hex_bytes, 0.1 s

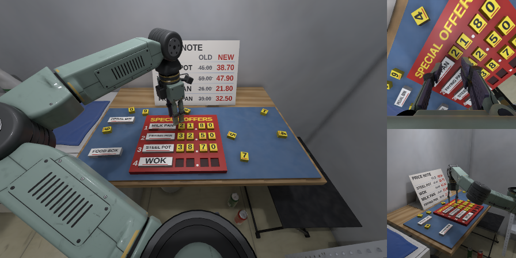R -73 364 423, 1 100 -1, 60 -1 -80, 42. Base. Head 4 46. Camera 460, 0 72 70, 100 0 0

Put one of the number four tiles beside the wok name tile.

90E7708088017FD6F2A5D800800800800800
